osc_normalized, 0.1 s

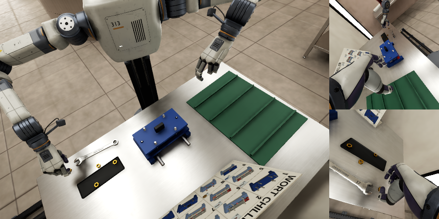R 490 -423 45, 0 0 -100, 97 23 0, 14, tips 18 26 107, 17 68 107, 6 43 74, -10 40 66, -21 39 59. L 388 243 253, 0 0 -100, -37 93 0, 70, tips 15 -5 125, 24 -89 125, 6 -89 125, -10 -40 66, -22 -40 59. Base. Camera 847 -24 745, -57 9 -82, 29 95 -10

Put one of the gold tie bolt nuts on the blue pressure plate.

[0.000, -0.011, -0.005, 0.000, 0.000, 0.000, 0.70, 0.000, 0.000, 0.000, 0.000, 0.000, 0.000, 0.000, 0.000, 0.000, 0.000, 0.000, 0.000, 0.000, 0.000, 0.000, 0.000, 0.000, 0.000, 0.000, 0.000, 0.000, -0.46, 0.000, 0.000, 0.000, 0.000, 0.000, 0.000, 0.000, 0.000, 0.000, 0.000, 0.000, 0.000, 0.000, 0.000, 0.000, 0.000, 0.000, 0.000]
